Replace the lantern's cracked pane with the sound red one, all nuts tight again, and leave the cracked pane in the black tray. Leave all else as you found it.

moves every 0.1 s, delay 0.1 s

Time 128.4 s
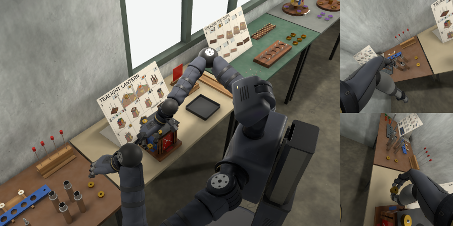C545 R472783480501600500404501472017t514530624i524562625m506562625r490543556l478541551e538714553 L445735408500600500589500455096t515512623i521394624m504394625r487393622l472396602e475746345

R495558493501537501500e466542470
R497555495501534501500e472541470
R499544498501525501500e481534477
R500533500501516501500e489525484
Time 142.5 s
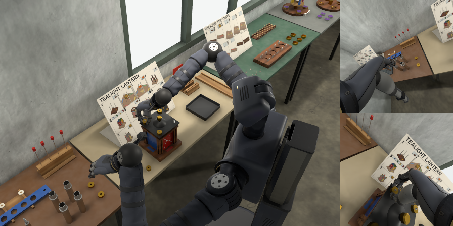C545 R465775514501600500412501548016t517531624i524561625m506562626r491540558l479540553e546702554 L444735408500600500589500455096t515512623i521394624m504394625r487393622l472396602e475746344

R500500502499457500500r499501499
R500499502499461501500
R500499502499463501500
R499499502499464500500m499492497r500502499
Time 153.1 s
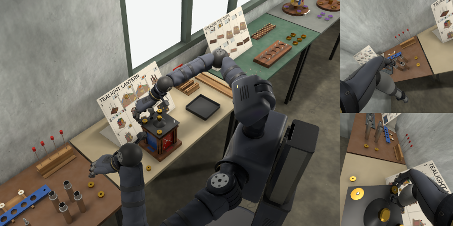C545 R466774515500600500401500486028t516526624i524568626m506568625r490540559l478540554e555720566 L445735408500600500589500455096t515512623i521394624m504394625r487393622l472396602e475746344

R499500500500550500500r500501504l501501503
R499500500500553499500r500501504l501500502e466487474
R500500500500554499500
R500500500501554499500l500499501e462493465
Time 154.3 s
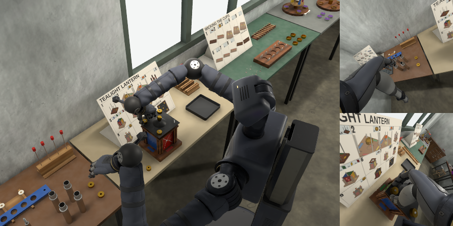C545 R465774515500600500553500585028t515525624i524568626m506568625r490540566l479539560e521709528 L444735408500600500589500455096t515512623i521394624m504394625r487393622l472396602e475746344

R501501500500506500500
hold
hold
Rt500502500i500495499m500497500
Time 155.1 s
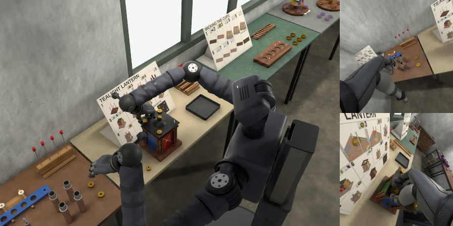C545 R465774515500600500565500576021t515528624i524562625m506564625r490540566l479539560e520710526 L444735408500600500589500455096t515512623i521394624m504394625r487393622l472396602e475746344

R500499500500494500500t500498500i500501500m500496500
R500500500500486500500t500502500i500499500m501500500
R500500500500476500500t501508499i499497499m500498499r500500499l500500499e508489508
R500500500500463500500t501511498i499494499m500497499r500500497l500500497
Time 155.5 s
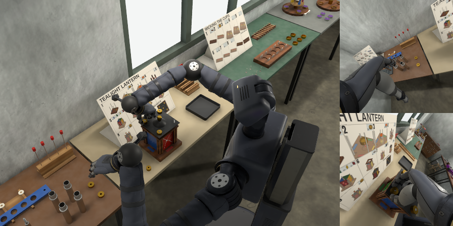C545 R465774515500600500551500586020t515527624i524562626m507562625r490540566l479539560e521709527 L444735408500600500589500455096t515512623i521394624m504394625r487393622l472396602e475746344

R500499501500453500500t500508498i499495498m499497498l501500497e520482522
R501499501499448501500t500509497i499494498m500496498r500500497
R501500501499446500500t500510497r500500497l501501497e528487531
R501499500500446500500t500512497i499494498
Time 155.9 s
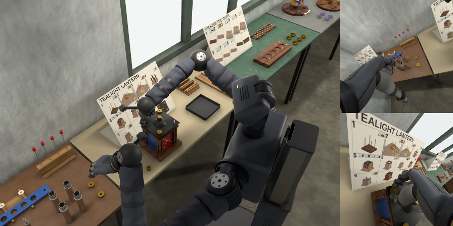C545 R465774515500600500494500600018t516528624i524561625m506561624r490540563l479539557e528702536 L444735408500600500589500455096t515512623i521394624m504394625r487393622l472396602e475746344

R501499500500446501500t500513497i499493498m500496499r500500497
R501499501499446501500t499513497r500500497l500500498e536504537
R501499501499447500500l500500498
R500500501500450500500r500501497
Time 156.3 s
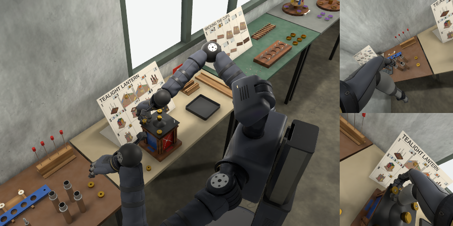C545 R465774515500600500417500556018t516529624i524561626m507562625r490540559l479540553e542701551 L444735408500600500589500455096t515512623i521394624m504394625r487393622l472396602e475746344

R500500501500452501500e527510523
R501499501499456501500l500501499
R500499502499461500500
R500500502499464500500t499511497r499501499
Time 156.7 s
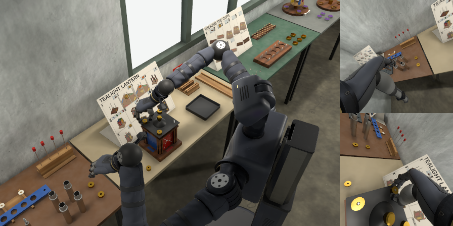C545 R466774514500600501400500490017t515530624i524562626m507562625r490541557l479540552e554706561 L444735408500600500589500455096t515512623i521394624m504394625r487393622l472396602e475746344

R500500501499464500500e502531511
R499500501499463500500l500501499e496544510
R499499502499461500500r500501499e489551505
R499499502499457499500e480552496
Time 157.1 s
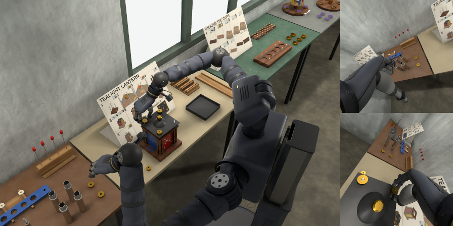C545 R466774515500600501420500439017t515529624i524561626m507562625r490542556l478541551e555719566 L445734408500600500589500455096t515512623i521394624m504394625r487393622l472396602e475746344

R500500501499452499500
R500500501499457500500
R500500501499466500500
R500500501500480499500
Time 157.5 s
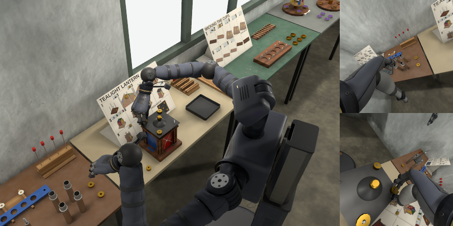C545 R465774515499600500472500404017t515530624i524562626m507562625r490543556l478542551e545735562 L444735408500600500589500455096t515512623i521394624m504394625r487393622l472396602e475746344

R500500501500492499500
hold
hold
R500500501500504499500t500506498i499494498m500497498
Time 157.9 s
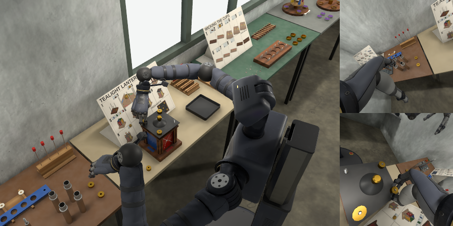C545 R466774515499600500484500401017t515530624i524562626m507562625r490543556l478542551e541736559 L445735408500600500589500455096t515512623i521394624m504394625r487393622l472396602e475746344

R500500501500508499500t500501500i500499500m500499500
R500500501500517500500t500499500i500501500m500501500
R500500501500527500500t500498500i500503500m500502500
R501500501500536500500t501497500i500504500m500504500e525490516
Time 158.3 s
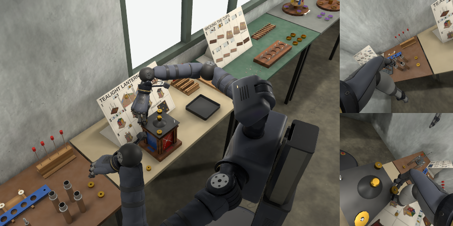C545 R465774515500600500466500406020t514528624i524563626m507563625r490543556l478542551e544735561 L444735408500600500589500455096t515512623i521394624m504394625r487393622l472396602e475746344

R500500500500543500500t501496500e526481515
R501499499500545500500t500498500i500502500m500503500
R501499499499543500500i500502500e516475506
R500500499499541500500r500498503l500499501
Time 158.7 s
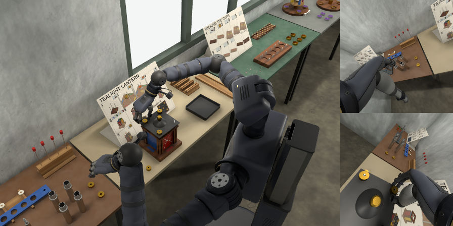C545 R465774515500600501423501437027t515525624i525567626m507567625r490543556l478542551e554729567 L445735408500600500589500455096t515512623i521394624m504394625r487393622l472396602e475745344

R500500500500541500500i499501499r500498506l501498505e500476496
R500500500500541500500r500499505l500498504
R500499499500542500500r500500503l501498504
R500500499500547500500r500500502l500499505e477485483
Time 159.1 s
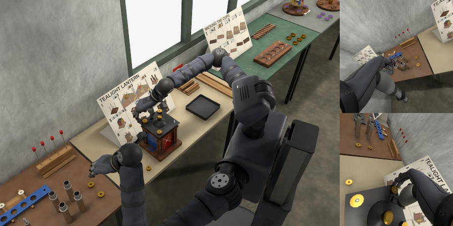C545 R466774515500600500400500500028t515525624i524568625m507568625r490541561l478540555e555719566 L445735408500600500589500455096t515512623i521394624m504394625r487393622l472396602e475746344

R499500500500551500500r500500502
R499500500500553500500r500500502
R499500500500554499500r500500502e462491467
R500500500500554499500r500500502
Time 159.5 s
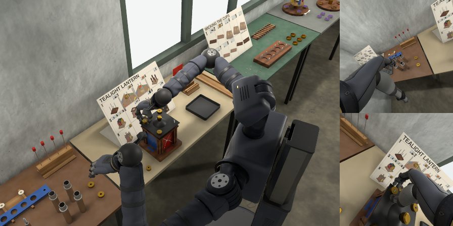C545 R465774515499600499427500568028t515525624i524568625m507568625r490541563l478539559e543714557 L445735408500600500589500455096t515512623i521394624m504394625r487393622l472396602e475746344

R500499499501554499500r500500502e464497462
R501500499501554498500t501501500e468494460
R501501499500555498500e473489458
R501500499500555499500e477490459
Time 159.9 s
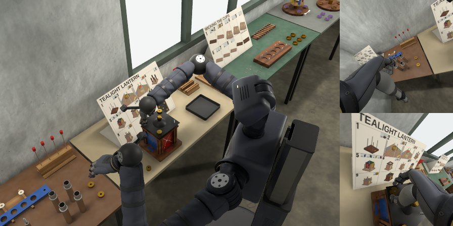C545 R465774515500600500498500600028t515525624i524568625m507568625r490541566l478539559e529712542 L445735408500600500589500455096t515512623i521394624m504394625r487393622l472396602e475745344

R500499499500550499500e482492463
R500499499500540500500e487497473
R500500500500527500500
R501500500500513499500
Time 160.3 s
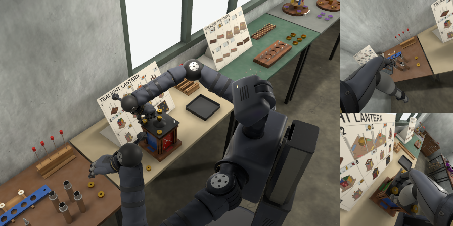C545 R465774515500600500561500579027t515526624i524568625m507568625r490541566l478539559e521708527 L444735408500600500589500455096t515512623i521394624m504394625r487393622l472396602e475746344

hold
R500500500
hold
Rt500505500i500496500m500495500
R500500500499499501500
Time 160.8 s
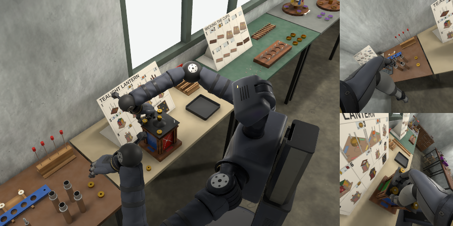C545 R465774515501600500566500575027t515526624i524568625m507568625r490541566l478539559e520710525 L445735408500600500589500455096t515512623i521394624m504394625r487393622l472396602e475746344

R500500500499498501500i500496500m500495500
R501499501500498500500t500499500i500496500m500499500
R501500501500497500500i500496501
R500500500500496500500i500496500
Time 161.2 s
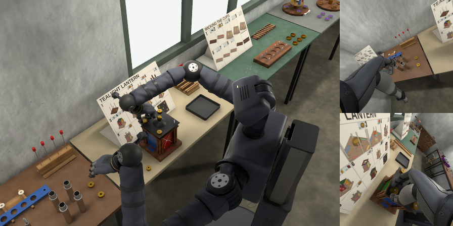C545 R466774515500600500564500577021t515528625i524563625m507564626r490541566l478539559e520710526 L445735408500600500589500455096t515512623i521394624m504394625r487393622l472396602e475746344

R500500500500492500500i500495500
R500500500500484500500t500502499i500498499m500498499
R500500500500472500500t500507499i499496499m499496499r500500499l501500499
R500500500500459500500r500500497l501500497e515484516
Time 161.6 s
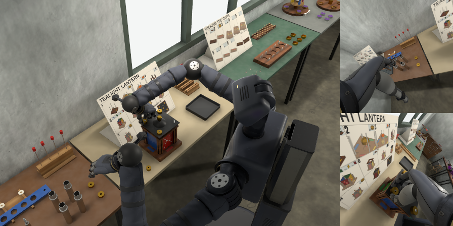C545 R465774515500600499549501587019t515528624i524560626m507563625r490541566l478539559e521708528 L444735408500600500589500455096t515512623i521394624m504394625r487393622l472396602e475746344

R501499500500450500500t500508499m500497499
R502499500500447500500t499508498i500495499m500497499r500500497e525484527
R501500500500446501500t499510497i499495498m500496498r500500497l501501497
R501500501500446501500t498511497i499494498e532494535
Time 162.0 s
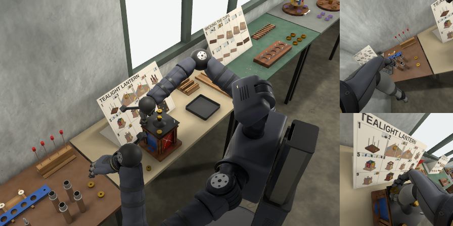C545 R465774515500600500477500597017t517529625i524560626m506562625r490541562l479539557e529702537 L444735408500600500589500455096t515512623i521394624m504394625r487393622l472396602e475746344

R501499501500446500500t499512497i499494498m500495498r500500497
R501500501500447500500i499493498r500501497l500500498e536506537
R501500501499448500500t498512497l500500498
R501499502499450500500r500501497e532512530
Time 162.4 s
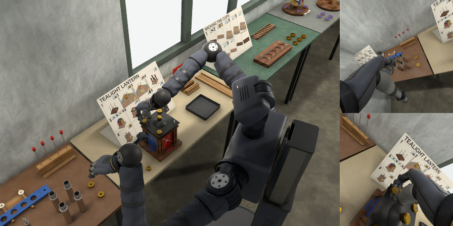C545 R465774514501600500414500551016t517530624i524560626m506562625r490541559l479540553e543702552 L444735408500600500589500455096t515512623i521394624m504394625r487393622l472396602e475746344

R501500502499453501500l500501498e527508522
R501500502499458501500
R500499502499462501500r499501499
R500500503499464500500
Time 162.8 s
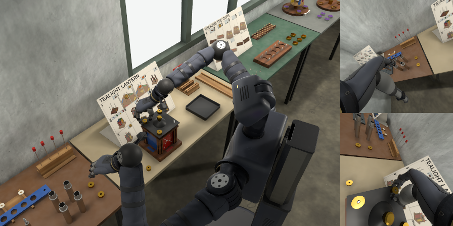C545 R466774514500600500401500486016t516530624i524560626m506563625r490542556l479541551e554706561 L445735408500600500589500455096t515512623i521394624m504394625r487393622l472396602e475746344

R499500502500463500500m500494497r499501499l500501500e501536512
R499499502500462500500e496548510
R499499503499460500500e487554503
R499500503499455500500e479550494
